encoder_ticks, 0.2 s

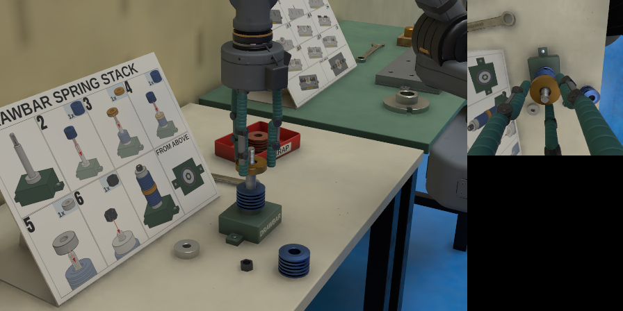R joints 30 -78 28 101 -16 60 -94, 441 199 133, 0 1 -100, -80 -60 0, 53. Torso joints 751. Camera -71 1151 631, 45 -79 -41, -87 -50 0
2386,1159,2363,3196,1869,2729,974,53,751

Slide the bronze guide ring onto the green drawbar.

2395,1148,2390,3215,1887,2672,993,43,751
